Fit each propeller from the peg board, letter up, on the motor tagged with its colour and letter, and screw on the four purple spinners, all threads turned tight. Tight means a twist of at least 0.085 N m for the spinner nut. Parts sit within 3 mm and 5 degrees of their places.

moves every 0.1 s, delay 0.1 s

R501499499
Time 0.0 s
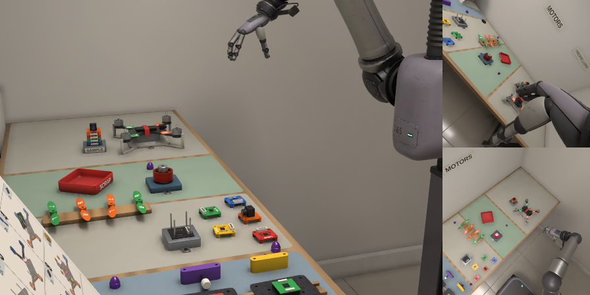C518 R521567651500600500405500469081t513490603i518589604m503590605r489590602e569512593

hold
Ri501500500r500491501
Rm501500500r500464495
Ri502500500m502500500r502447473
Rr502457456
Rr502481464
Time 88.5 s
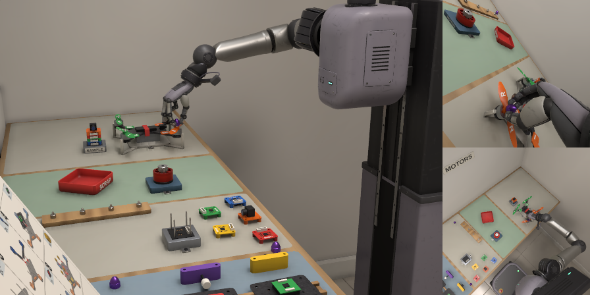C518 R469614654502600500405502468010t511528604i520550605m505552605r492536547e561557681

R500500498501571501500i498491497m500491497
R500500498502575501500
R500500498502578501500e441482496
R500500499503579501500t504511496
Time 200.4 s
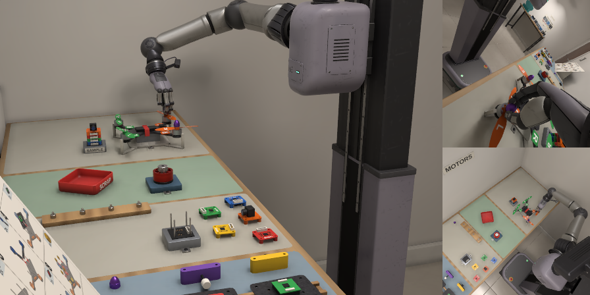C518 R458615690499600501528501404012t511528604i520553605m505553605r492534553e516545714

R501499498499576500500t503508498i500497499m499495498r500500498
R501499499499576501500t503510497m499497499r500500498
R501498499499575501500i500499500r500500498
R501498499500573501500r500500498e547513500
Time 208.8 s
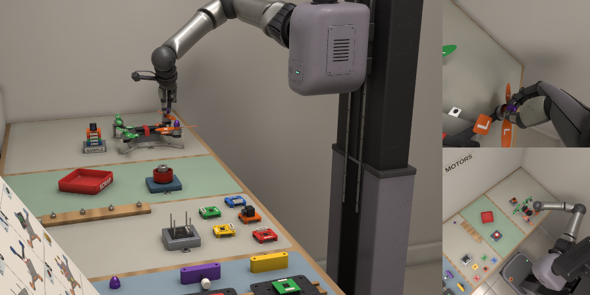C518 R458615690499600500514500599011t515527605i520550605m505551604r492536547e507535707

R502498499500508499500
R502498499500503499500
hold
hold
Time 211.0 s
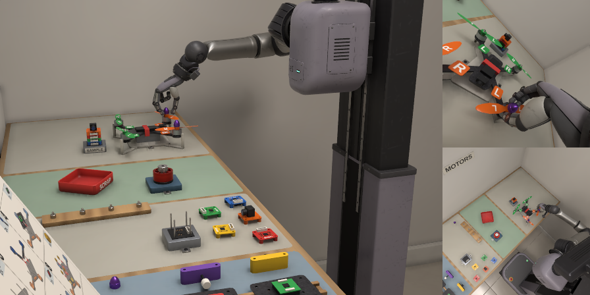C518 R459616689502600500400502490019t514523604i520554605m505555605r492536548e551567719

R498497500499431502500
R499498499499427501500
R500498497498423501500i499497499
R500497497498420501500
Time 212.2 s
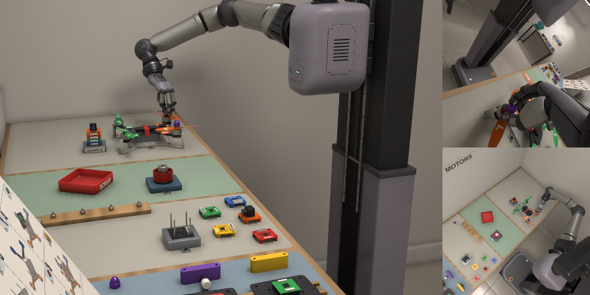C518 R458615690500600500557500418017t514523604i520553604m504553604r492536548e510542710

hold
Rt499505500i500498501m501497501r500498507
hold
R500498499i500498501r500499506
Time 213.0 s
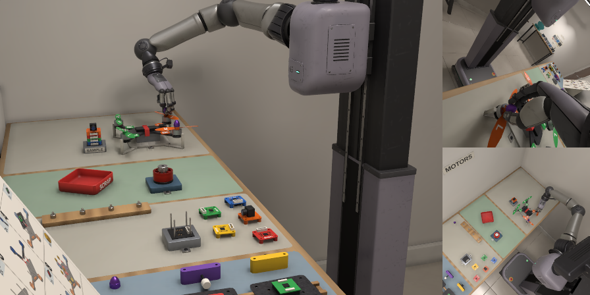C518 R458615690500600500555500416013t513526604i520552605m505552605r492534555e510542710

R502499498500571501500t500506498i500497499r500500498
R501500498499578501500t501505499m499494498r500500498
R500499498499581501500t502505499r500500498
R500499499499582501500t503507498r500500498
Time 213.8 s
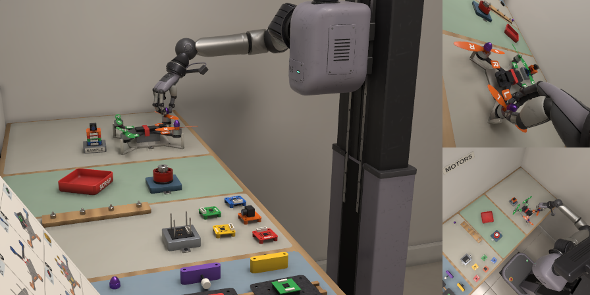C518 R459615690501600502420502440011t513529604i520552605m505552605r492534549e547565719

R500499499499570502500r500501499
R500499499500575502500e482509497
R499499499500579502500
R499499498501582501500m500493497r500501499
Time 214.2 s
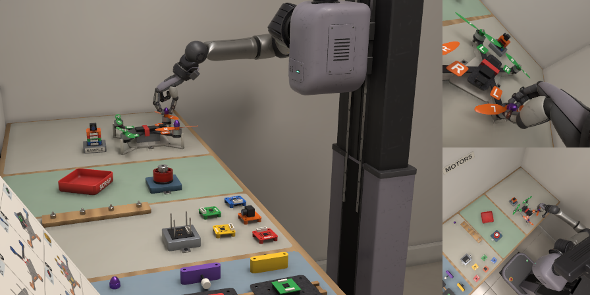C518 R459615689502600500401502511011t513529604i520552605m505552605r492535548e550569718

R499499499501578501500
R500498501503569501500
R501497503504559501500i499497499m500493498
R503497505504553500500t501506498e435416476
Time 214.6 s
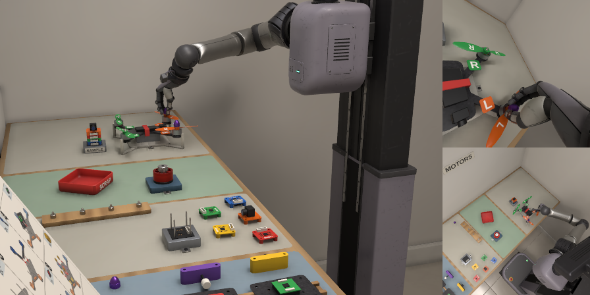C518 R458615688500600497441503581009t513530604i520550605m505554605r492536547e530560718

R504497505503557499500t501505498m500490496e440432466
R503498503502566499500e446455461
R502498500501557499500t498508497m500493497
R502498498501538499500t498510497m500496498
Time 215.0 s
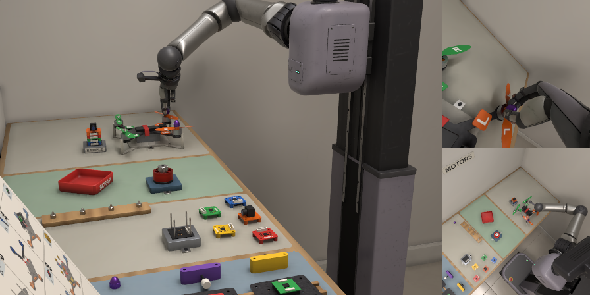C518 R458615690499600500498500600011t516527604i520550605m505551604r492536547e510537710

Ri500499500m500496499
Rt497507498i500500499m500497499
Ri500499500
Rt498508498m500495498
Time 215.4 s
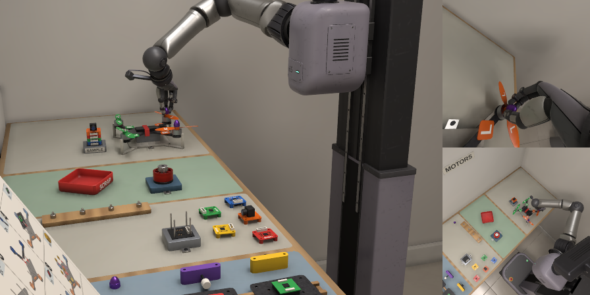C518 R458615689500600500530500595011t515528604i520551605m505552605r492536547e504534704

hold
Rt499503499i500499499m500498499
Rt500499500i500500499m500501500
R502499500500496500500t500498500i500502500m500502500
R502499499500489500500t500498500i500503500m500502500
R501499500500472500500
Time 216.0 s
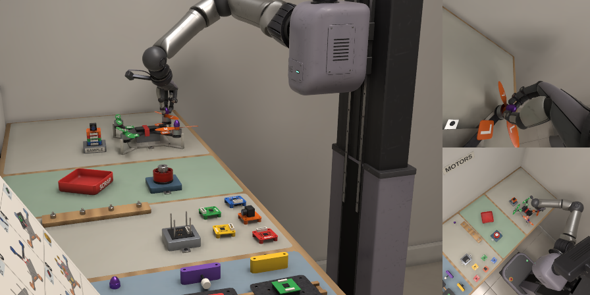C518 R458615689500600500529500596015t515526604i520552605m505553605r492536547e504534705

R501499501500451499500i500501500e533519527
R501499500500440499500i500499500
R501500497500438500500e565573538
R501500495500442501500e570585528
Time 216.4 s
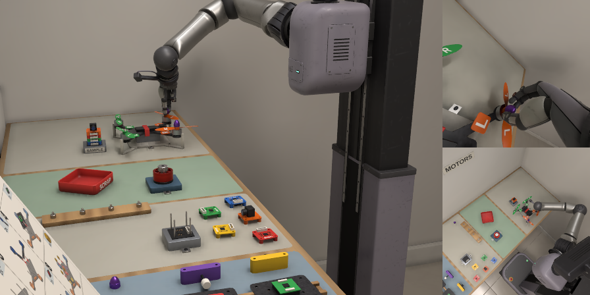C518 R458615690501600500490500599018t515524605i520554605m505555605r492536547e512538711

R501500496500440501500e576583517
R501499500501434501500e578565507
R502498502502427501500
R502497504502424502500
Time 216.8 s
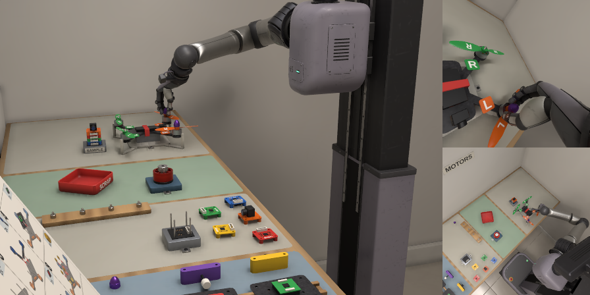C518 R458616688502600498430503571018t515524604i520553605m505556606r492536547e534563719

R501497503502424502500
R500497503501427503500m500498499e526493502
R499497502500430503500
R499497501500431503500e493490503
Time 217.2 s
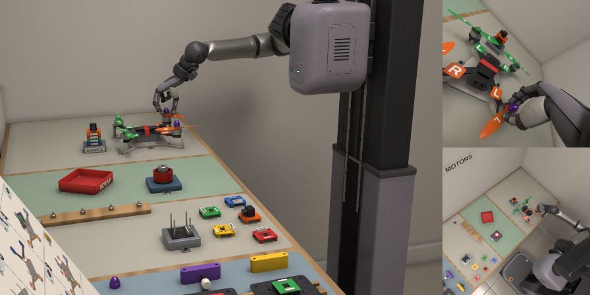C518 R459616689503600500400503498018t515525604i520554605m505556605r492536547e550567719

R498498500499432502500
R499498499499429501500
R499498498499424501500
R499497498498420501500i499498500m500499500
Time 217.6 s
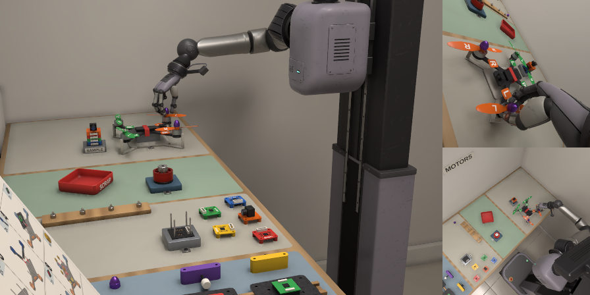C518 R459616690502600501427502431017t515525604i520554605m505555605r492536547e545563720

R499497498498418501500
R499496499498418501500
R499496499498420501500i500501500
R499496499498437500500
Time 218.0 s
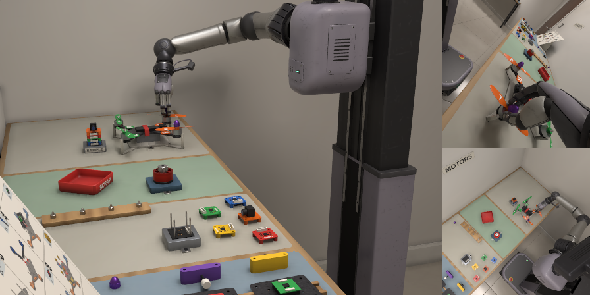C518 R459616690501600502506502400016t515525604i519552605m505554605r492536547e525552718

R499497498499460500500m500501500
hold
Rt499499500i500501500r500499504
Rt498499500r500498505
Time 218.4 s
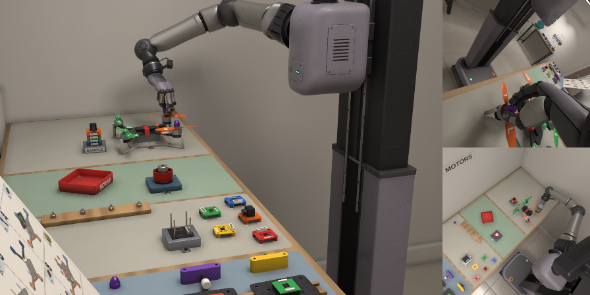C518 R458615690500600501557500418017t515525604i520553605m505555605r492536547e510542710

Ri500502500r500498506
Rt498501500i500500501m500499500r500499506
Rt499504500i500496500m500496500
R500499499r500500502
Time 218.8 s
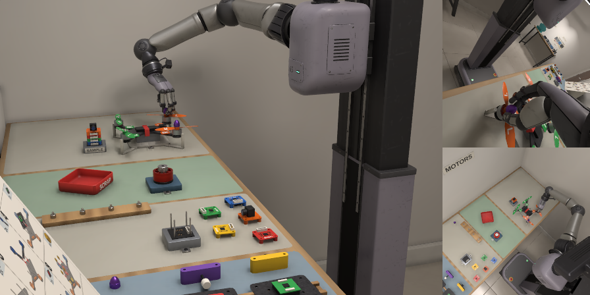C518 R458615690500600501559500419019t513524604i520555605m505555605r492534554e509542710

R500499499500503500500t500502500i500498500m500499500
R500499499500508500500t501506498i500498499m500499499r500500499
R501499499500525500500t501510496i499496498m500497498r500500497
R501499500500547501500
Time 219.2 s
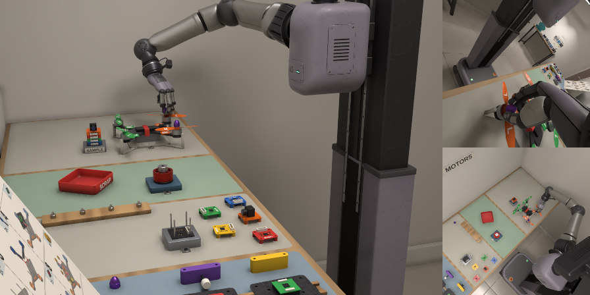C518 R458615690500600501557500418013t513526604i520552605m505553605r492534555e510542710

R502499499500566501500t501509498i499495499m500496499
R501499498499576501500r500500498
R501500497499580501500t502508498r500500498
R500499498499582501500r500500498
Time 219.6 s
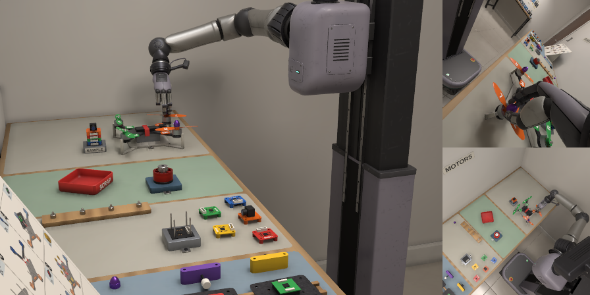C518 R458615690500600502502502400011t512528604i520551605m505552605r492534552e526554718

R500499499499580501500
R500498500499576501500t503510497r500500498e549515500
R500499500499572502500e537511498
R500499500500570502500
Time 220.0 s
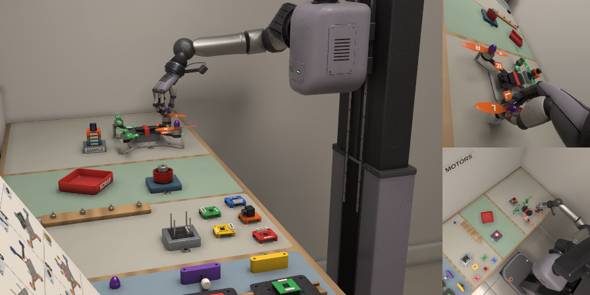C518 R459615689501600501425502434011t512528604i520551605m505552605r492534550e546565720

R500499499500570502500r500501498e508513496
R500499499500573502500
R499499499500577502500
R499499498500580501500e449491499
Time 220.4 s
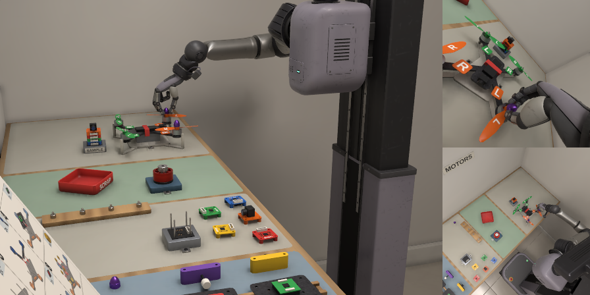C518 R459615689502600500400502503011t513529604i520552605m505553605r492535548e550569718

R499500498501581501500t502507498i499494498m500495498r500501499
R500499499502573501500
R501498503504563501500e424420490
R503497505504555500500i500497499e430414479
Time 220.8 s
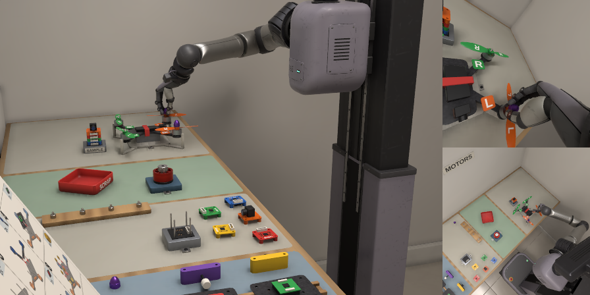C518 R458616688501600497436503576009t513530603i519550605m505555605r492536547e532563718

R504497506503554499500t500503499m499490497e437424469
R504498503502562499500t498504498m499491496e442443461
R503498500501562499500t496507498i499499500m500494498e452467463
R503498498501546499500t496509497m500496498
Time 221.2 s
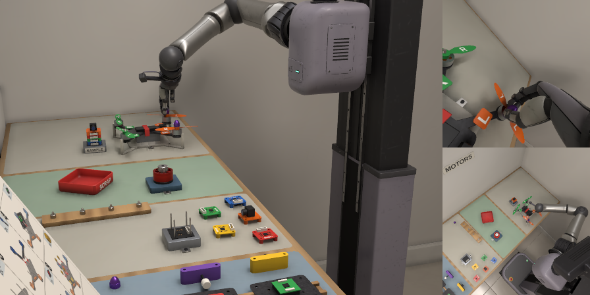C518 R458615689499600499491501600009t516528604i520549604m505551604r492536547e512538711

R503498498501526499500m500497499
R503499498501511499500
hold
hold
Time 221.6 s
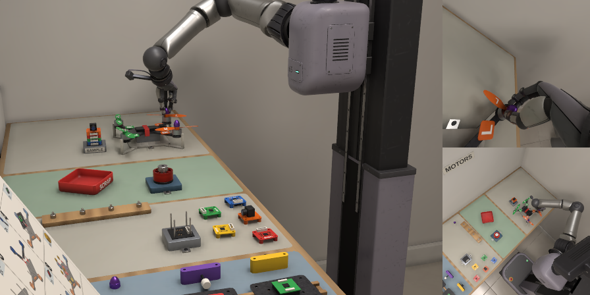C518 R458615689499600500530501595010t514528604i519550605m505552605r492536547e504534705

hold
Rt499505499m500497499
R503499499500499499500t500501500i500499500m500499500
R503499499500494499500t500499500i500501500m500501500
R503499499500485499500t500498500i500503500m500503500
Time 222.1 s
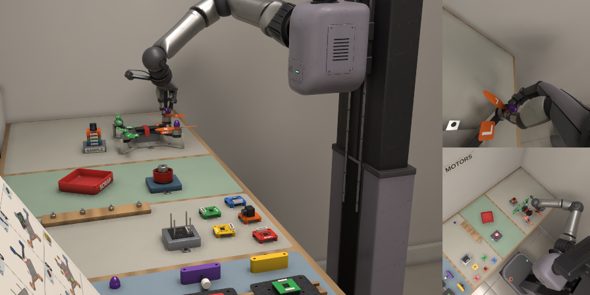C518 R458615689499600500531500595011t514527604i519550605m505553605r492536547e504534704

R503499500500465499500t499498500
R503499501500446499500m500501500e541525532
R502500499500437499500
R501500496500438500500t500500499m500499500e568579536
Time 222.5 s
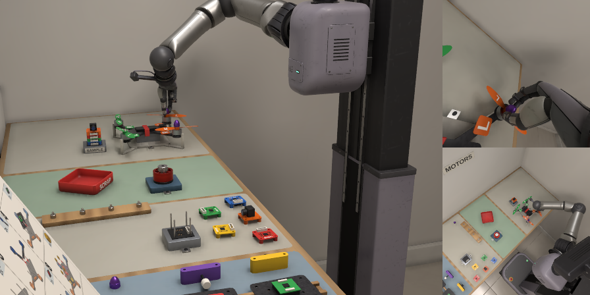C518 R458615690500600500502500600017t514524605i519553605m505555605r492536547e509536709

R501501494500440501500t499502499e573587524
R501499497501437501500i500501500e578577513
R501498502502431502500
R502497504502425502500m500498499
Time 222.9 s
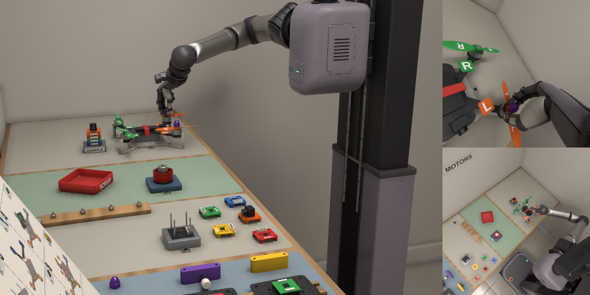C518 R458616688501600497439503579018t514524604i520554605m505556605r492536547e531560718

R501498504502423502500m500497499
R501498504502425502500e537500501
R500498503501428503500m500497499
R499498502500431503500
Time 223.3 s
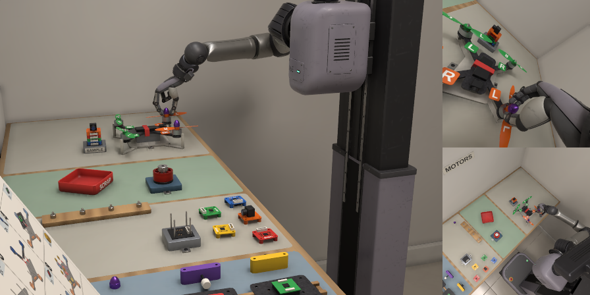C518 R459616689503600499400503510018t513525604i520555605m505556605r492536547e549567719

R499498501500432502500i500499500
R498498500500431502500e472491502
R499499499499427501500m500498499
R499499498498422501500i500498499
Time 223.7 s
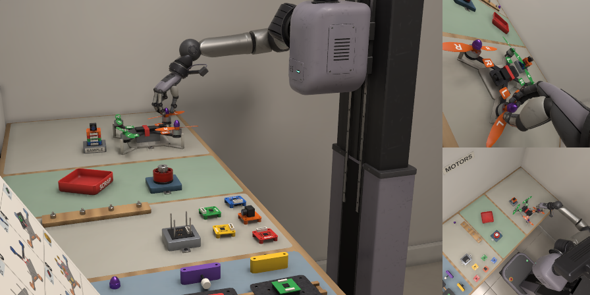C518 R459615690502600501420502440017t513525604i520555605m505554605r492536547e547564720

R500499498498419501500
R500498499499418501500
R499496500499418501500i500501500
R499496499499424500500m500500501
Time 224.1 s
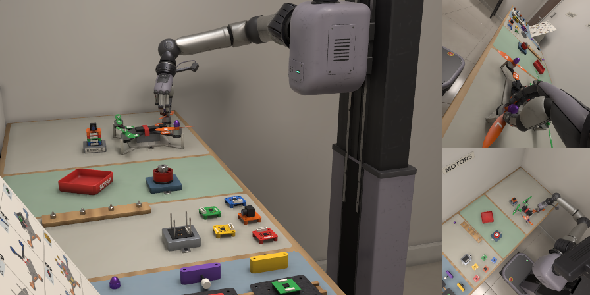C518 R459616690501600501493501400016t513525604i520553604m505553604r492536547e529555719

R498496498499446500500i500501501
R499497498499469500500
Rm500501500r500499501
Ri500501500r500499503
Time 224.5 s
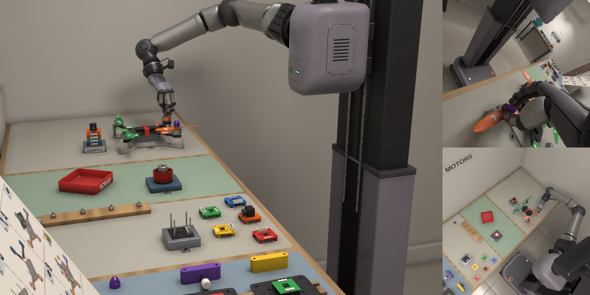C518 R458615689500600501555500417017t513525604i520554605m505553605r492536547e510542710

hold
Rt500499500m500501500r500499504
Rt499503501i500496500m500496501r500499506
hold
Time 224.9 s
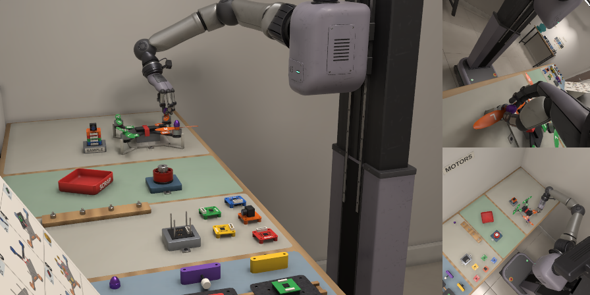C518 R458615690500600500559500419018t513524604i520555605m505555605r492534550e509541710

R500499499500501500500t499502500i500498500m500499500
R500499498500505500500t500503499i500499500m500499499
R500500499500513500500t501508497i500497499m500497498r500501498
R501500499500534500500t501510497i499496498m500496498r500500497
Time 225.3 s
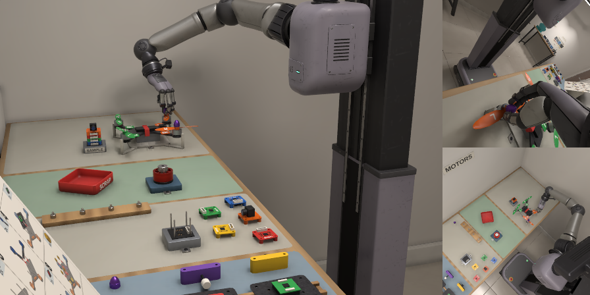C518 R458615690500600500558500418014t513526605i520552605m505553605r492534555e509542710

R502500499500555500500i499496498
R502500498500571500500i499495499m500496499r500500498e572557529
R501500498499578501500t501506499i500496499r500500498
R501499498499581501500t502507498i500496499r500500498
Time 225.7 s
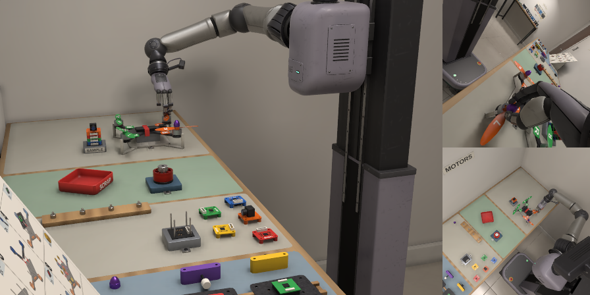C518 R458615690500600501514501401011t512528604i520551605m505552605r492534552e522550717

R500499499500582501500t503509497r500500498
R500498500500579501500t503511496i499497499m500496498r500500498
R500498500499575501500t503511497r500501498e544515499
R500498499499571502500t503510497i499496499m500495498
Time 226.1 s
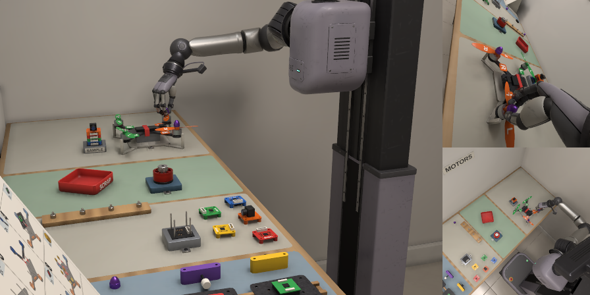C518 R459616689502600502434502425011t512528604i520550605m505551605r492534549e544564720

R500498499499569502500e517515496
R500498499500570502500t502508498r500501499
R500499498501574502500
R500499498501579501500e462500499
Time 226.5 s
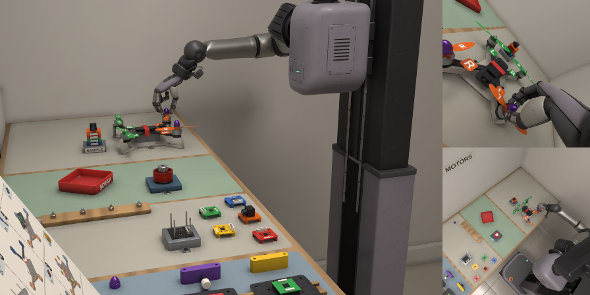C518 R459616689502600500400502491011t513528604i520552605m505552605r492535548e551568719

R500499498501582501500
R500499498501579502500
R500498500503569501500
R501498503504559500500e424414485
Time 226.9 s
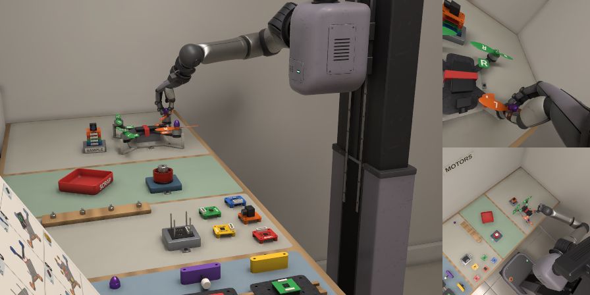C518 R458616688501600497427503569010t512530604i520551605m505554606r492536547e536565718

R503497505504553500500t502505499
R504497504503557499500t500504498m500488495
R504498502502565499500m500490496
R503498500501557499500t496507498m499492497
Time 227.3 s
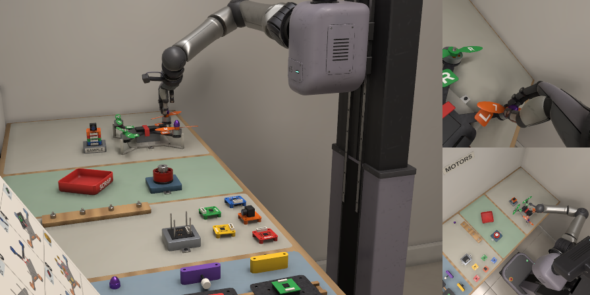C518 R457616689499600499481501598009t517530604i520549604m505553605r492536547e514541713

R503498498501538499500i500499500m499494498
hold
hold
hold
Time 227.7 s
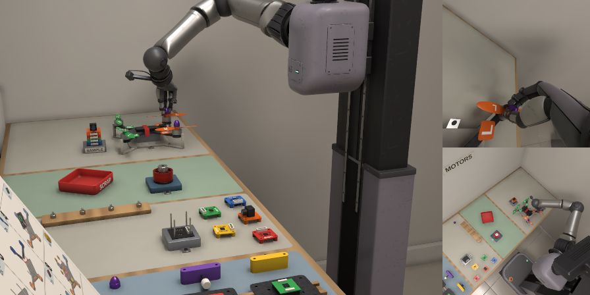C518 R457615689499600500529501596009t516528604i520549605m505552606r492536547e504534705

Rt496506498m500495498
Rt496505498i499500499m500496498
Rt495504498
Rm500494498
Rt497507498i500498500m500493497
